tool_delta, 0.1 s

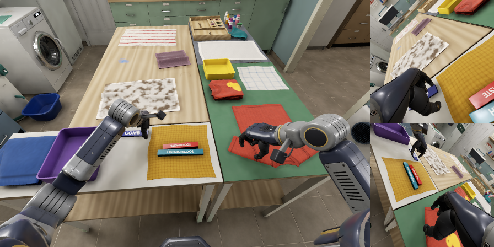R 219 496 301, 0 100 0, -61 0 79, 28, tips 15 17 124, 15 76 125, 7 44 74, -10 40 66, -22 39 59. L -164 568 438, 1 100 -7, 3 -7 -100, 27, tips 15 -17 125, 16 -76 126, 7 -43 74, -10 -40 66, -22 -39 60. Base. Camera 621, 0 76 65, 100 0 0

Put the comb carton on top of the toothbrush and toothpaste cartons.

R500500500500500500499t500500500i500500500m500500500r500500500l500500500 L458486502505499500501t500500500i500500500m500500500r500500500l500500500
